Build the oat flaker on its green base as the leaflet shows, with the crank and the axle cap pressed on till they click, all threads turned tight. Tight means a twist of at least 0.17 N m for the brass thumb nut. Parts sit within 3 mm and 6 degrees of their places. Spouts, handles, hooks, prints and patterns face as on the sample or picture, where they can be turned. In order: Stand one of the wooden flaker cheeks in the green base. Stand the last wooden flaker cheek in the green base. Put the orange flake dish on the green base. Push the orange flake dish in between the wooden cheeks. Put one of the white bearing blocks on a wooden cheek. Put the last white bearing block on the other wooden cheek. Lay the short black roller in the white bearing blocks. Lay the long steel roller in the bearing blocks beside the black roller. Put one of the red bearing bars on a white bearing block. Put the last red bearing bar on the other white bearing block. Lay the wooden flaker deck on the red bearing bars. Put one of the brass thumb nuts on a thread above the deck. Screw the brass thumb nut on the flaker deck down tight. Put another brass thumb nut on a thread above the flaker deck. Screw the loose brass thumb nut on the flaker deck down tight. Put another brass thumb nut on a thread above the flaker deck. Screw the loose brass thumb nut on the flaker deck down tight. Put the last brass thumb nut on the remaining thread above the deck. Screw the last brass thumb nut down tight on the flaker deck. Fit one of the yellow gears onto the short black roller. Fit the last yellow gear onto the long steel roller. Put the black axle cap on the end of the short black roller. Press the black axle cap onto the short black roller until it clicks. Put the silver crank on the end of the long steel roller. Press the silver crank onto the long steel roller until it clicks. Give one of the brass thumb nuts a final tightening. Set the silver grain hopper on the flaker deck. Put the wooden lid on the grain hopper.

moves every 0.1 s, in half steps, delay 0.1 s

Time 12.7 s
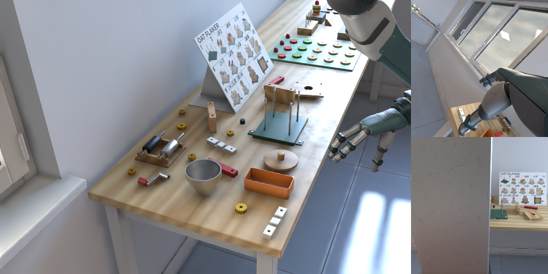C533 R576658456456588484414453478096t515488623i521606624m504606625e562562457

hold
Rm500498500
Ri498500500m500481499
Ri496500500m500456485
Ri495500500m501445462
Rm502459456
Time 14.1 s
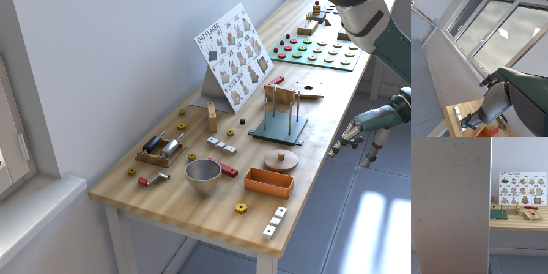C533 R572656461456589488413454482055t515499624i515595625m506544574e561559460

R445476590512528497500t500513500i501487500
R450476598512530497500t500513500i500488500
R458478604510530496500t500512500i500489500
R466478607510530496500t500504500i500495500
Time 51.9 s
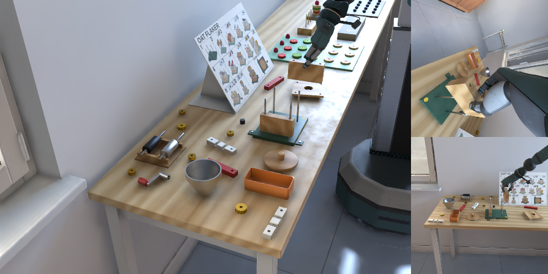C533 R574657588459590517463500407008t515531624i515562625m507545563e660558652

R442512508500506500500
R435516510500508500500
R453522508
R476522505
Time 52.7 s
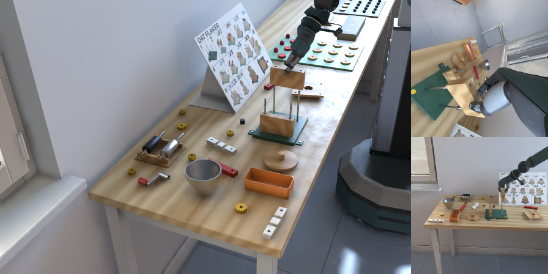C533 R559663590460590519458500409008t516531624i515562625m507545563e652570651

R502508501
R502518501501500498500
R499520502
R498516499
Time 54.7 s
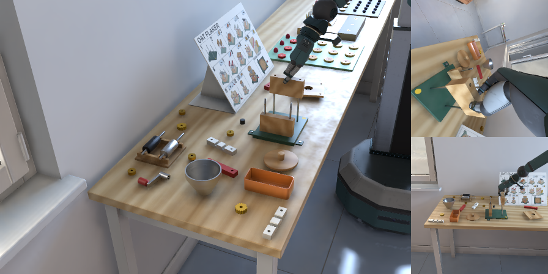C533 R559671590461590519458501409008t516531624i515562625m507545563e651575650

R502538501
R500550500
R498552499
R500556500
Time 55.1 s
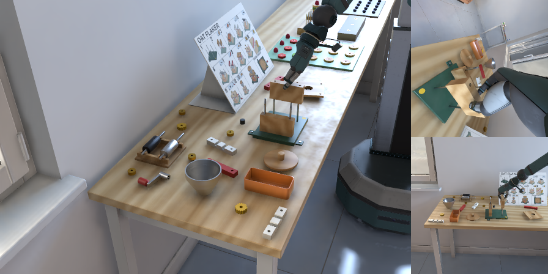C533 R559678590461590520458501409008t516531624i515562625m507545563e649579649

R502556501
R502554501
R500548500
R500534500
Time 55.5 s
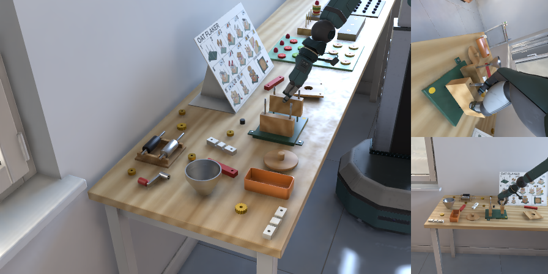C533 R559690591461590520458501409008t516531624i515562625m507545563e648588648

R500520500
hold
R500502500
hold
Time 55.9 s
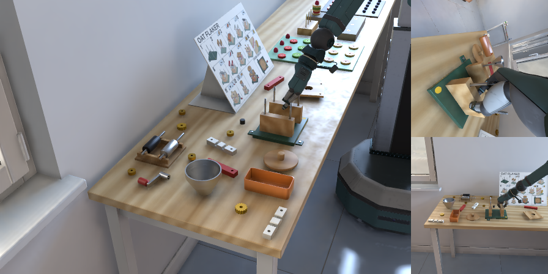C533 R559695591461590519458501409008t516531624i515562625m507545563e647592648

hold
Rt501512497i502489497
Rt500504499i500496499
Rt500499500i500501500
Rt500497500i500503500
Rt500495500i500505500
Rt500494500i500506500m500498503
Rt500496500i500504500m500499506
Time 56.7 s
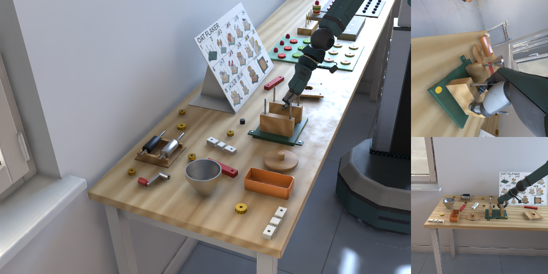C533 R559695591461590519458501409013t515527625i515566625m507545563e647593648

Rt500499500
Rm499500506
Rm499500506
Rm500500502
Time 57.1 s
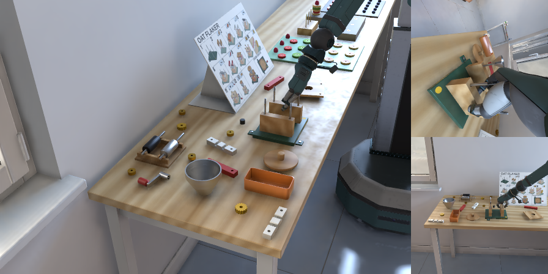C533 R559695591461590519458501409018t515524625i515570625m507544569e647593648

Rm500500502
Rm500500502
R500496500t500495500i500505500
R500474500t500483500i500517500
R503446499t500479500i500520500
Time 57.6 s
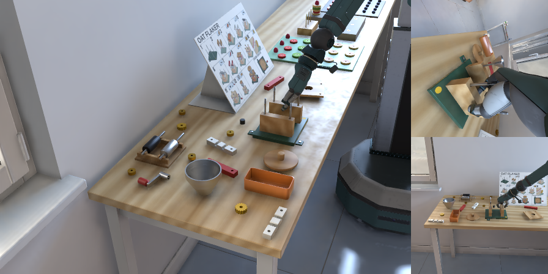C533 R559695591461590519458501409019t515523625i515571626m506543574e647592648

R505418498
R512404492501498498500
R537418470499494497500
R565448449499492497500i500501500
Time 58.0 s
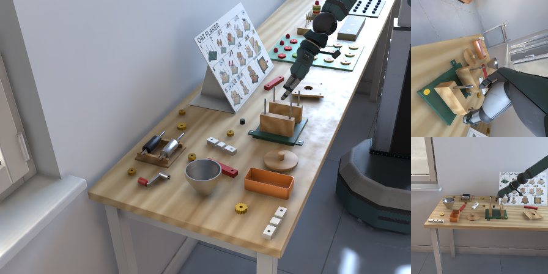C533 R561679590461590519458501409049t515503625i515590626m506544574e650580649

R581476437499488497500
R587492433498488495500
R588504431498488495500
R587508428498488495500
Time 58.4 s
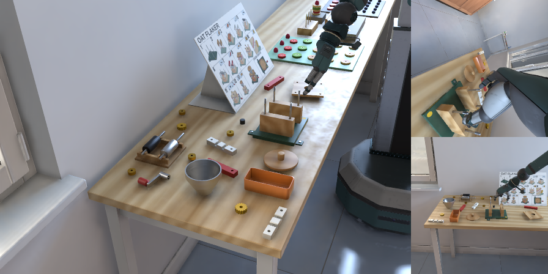C533 R577672577461591515466501406050t515502625i515591626m506544574e657571644

R588510426498488495500
R588508426498486495500
R589508429500486496500
R591510430500486496500
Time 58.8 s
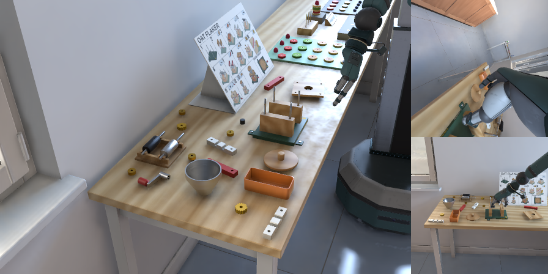C533 R595674562463592510475500403050t515502625i515591626m506544574e665570637

R591510430498488495500
R591508430498488495500
R592508430497486497500
R593508433499486497500
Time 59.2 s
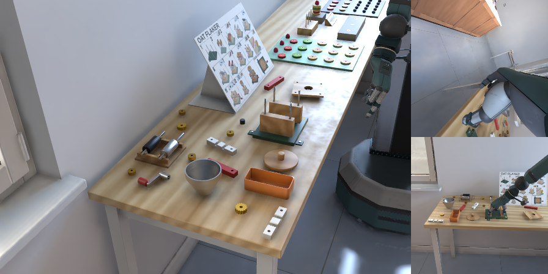C533 R614676546465594506484500401050t515502625i515591626m506544574e672571630

R593510435500488496500
R592510432500488496500
R592516432500488496500
R589524433500488496500
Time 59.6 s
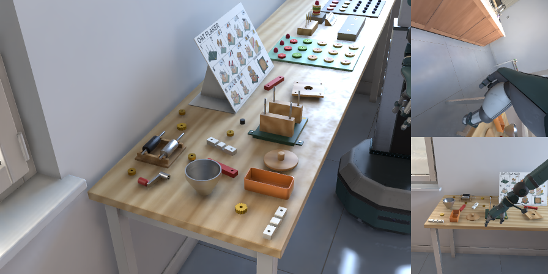C533 R633678532468595502494500400050t515502625i515591626m506544574e681575624

R580540438500490496500
R567554448499492497500
R542554468
R519544486498498499500
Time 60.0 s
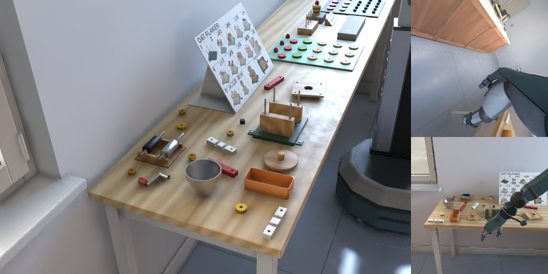C533 R650686519470595500502501400050t515502625i515591626m506544574e687587617

R506524496
hold
R502500501
hold
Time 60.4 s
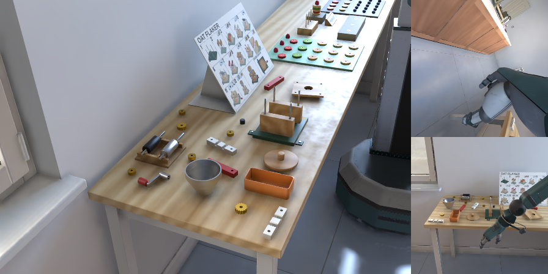C533 R652692517471596499503500400050t515502625i515591626m506544574e688593616

hold
B506500495
B517500486
B529499476
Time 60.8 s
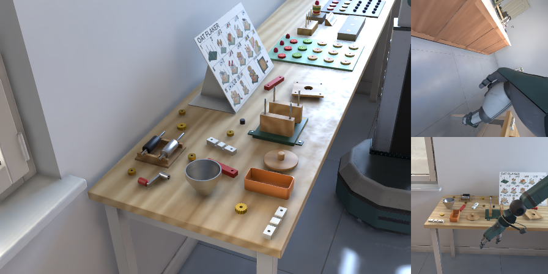C533 R652692517471596499502500400050t515502625i515591626m506544574e688592615

R495506496 B540499466
B549498460
R498500499 B556498454
B561497449
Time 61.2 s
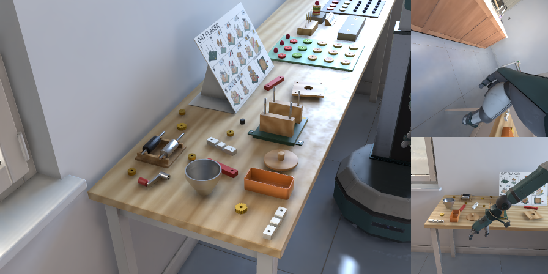C533 R628692510470596502493500400050t515502625i515591626m506544574e673592604

R498502499 B564497447
B566497446
B565497448
B561497450
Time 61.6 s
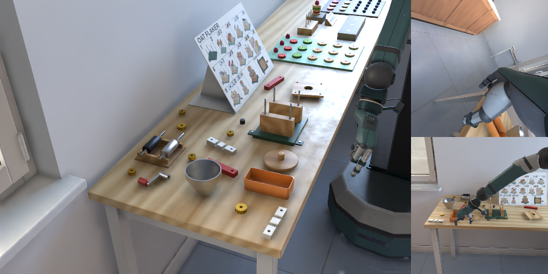C533 R586692502471596507477500403050t515502625i515591626m506544574e646592588

B554497455
B547498462
B537498471
B526499479
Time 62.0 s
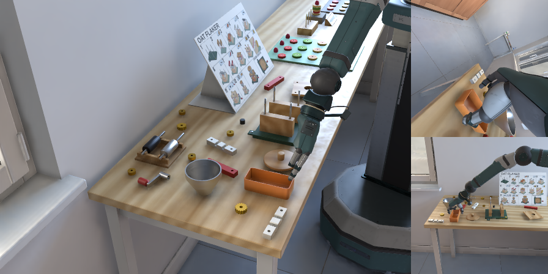C533 R548693501473596511464500407050t515502625i515591626m506544574e620593578

B515499489
R504496500
hold
hold
